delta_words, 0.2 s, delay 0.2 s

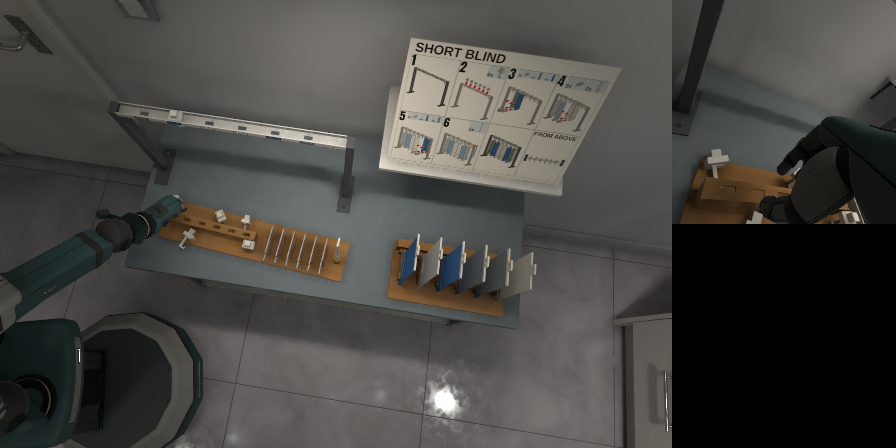R -422 1187 356, -6 100 7, 68 -1 74, 17, tips 15 25 124, 15 70 126, 7 44 74. Base. Camera 1316, 1 96 27, 100 -1 0

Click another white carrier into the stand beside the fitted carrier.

R right 89 down 1 away 10 tipaway 7 cw 18 tipleft 6 open 1t500500500i500500500m500499500 B500500500
